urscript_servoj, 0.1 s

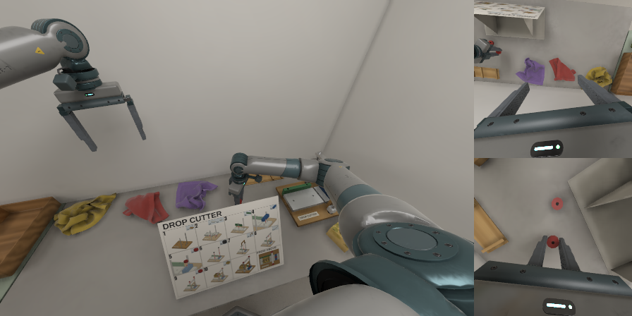R joints 51 46 -68 106 63 -90 17, 548 -268 882, 0 0 -100, -62 78 0, 30. L joints 106 20 -87 74 -77 102 -124, 682 100 1285, 0 0 -100, 0 100 0, 128. Torso joints 835. Base. Camera 133 -40 1570, 68 -35 -65, -46 -89 0
servoj([0.8898, 0.8045, -1.1882, 1.8539, 1.0932, -1.5627, 0.2899]) # right
rq_move(194) # right
servoj([1.8579, 0.3465, -1.5235, 1.2947, -1.3487, 1.7807, -2.1631]) # left
rq_move(0) # left
set_torso([0.835])
set_base([0.000, 0.000, 0.0000])

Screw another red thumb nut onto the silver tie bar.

servoj([0.9532, 0.8944, -1.1722, 1.9126, 1.1837, -1.5940, 0.0567]) # right
rq_move(222) # right
set_base([0.000, 0.000, -0.0001])
